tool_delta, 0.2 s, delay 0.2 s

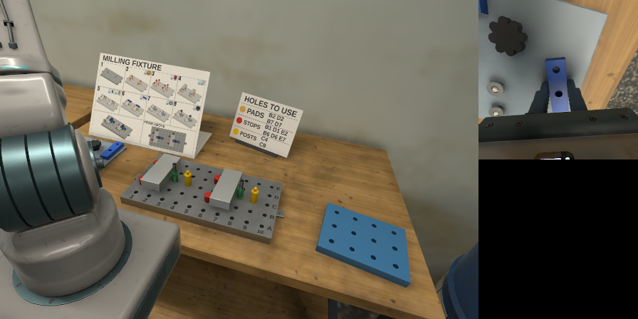R -510 528 624, 0 100 0, 5 0 -100, 28. Base. Camera 552, 5 58 81, 100 -9 0

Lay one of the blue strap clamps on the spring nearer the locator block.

R552510457500500504489 B500500500
